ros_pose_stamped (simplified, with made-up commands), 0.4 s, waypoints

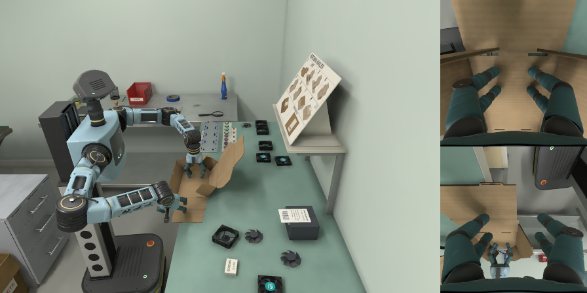R 366 -236 834, 8 57 -82, -99 13 -1, 76, tips 18 -46 131, 19 46 131, -19 46 131, -19 -46 131. L 463 33 818, 0 0 -100, 99 -12 0, 44, tips 19 30 131, 19 -30 131, -19 -30 131, -19 32 131. Base. Camera 509 -1251 1698, 6 87 -49, 100 -8 -3
right_pose: {position: {x: 0.3656, y: -0.2357, z: 0.8336}, orientation: {x: -0.631, y: 0.715, z: 0.195, w: 0.229}}
right_gripper: {position: 0.0757}
right_thumb: {thumb_x: 0.0183, thumb_y: -0.0462, thumb_z: 0.1312}
right_index: {index_x: 0.0186, index_y: 0.0457, index_z: 0.1311}
right_middle: {middle_x: -0.0186, middle_y: 0.0461, middle_z: 0.1312}
right_ring: {ring_x: -0.0186, ring_y: -0.0461, ring_z: 0.1311}
left_pose: {position: {x: 0.4626, y: 0.0328, z: 0.8175}, orientation: {x: 0.749, y: 0.662, z: 0.000, w: 0.000}}
left_gripper: {position: 0.0438}
left_thumb: {thumb_x: 0.0186, thumb_y: 0.0300, thumb_z: 0.1311}
left_index: {index_x: 0.0186, index_y: -0.0300, index_z: 0.1312}
left_middle: {middle_x: -0.0186, middle_y: -0.0301, middle_z: 0.1311}
left_ring: {ring_x: -0.0186, ring_y: 0.0316, ring_z: 0.1312}
base: {forward: 0.0000, left: 0.0000, turn_left: 0.000}

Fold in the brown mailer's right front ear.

right_pose: {position: {x: 0.3909, y: -0.2052, z: 0.8315}, orientation: {x: -0.631, y: 0.715, z: 0.198, w: 0.226}}
right_gripper: {position: 0.0762}
right_thumb: {thumb_x: 0.0184, thumb_y: -0.0463, thumb_z: 0.1312}
right_index: {index_x: 0.0186, index_y: 0.0461, index_z: 0.1311}
right_middle: {middle_x: -0.0186, middle_y: 0.0464, middle_z: 0.1312}
right_ring: {ring_x: -0.0186, ring_y: -0.0457, ring_z: 0.1311}
left_pose: {position: {x: 0.4621, y: 0.0329, z: 0.8032}, orientation: {x: 0.748, y: 0.663, z: 0.000, w: 0.000}}
left_gripper: {position: 0.0458}
left_thumb: {thumb_x: 0.0179, thumb_y: 0.0297, thumb_z: 0.1310}
left_index: {index_x: 0.0186, index_y: -0.0329, index_z: 0.1321}
left_middle: {middle_x: -0.0186, middle_y: -0.0315, middle_z: 0.1322}
left_ring: {ring_x: -0.0186, ring_y: 0.0311, ring_z: 0.1317}
base: {forward: 0.0001, left: 0.0000, turn_left: 0.000}
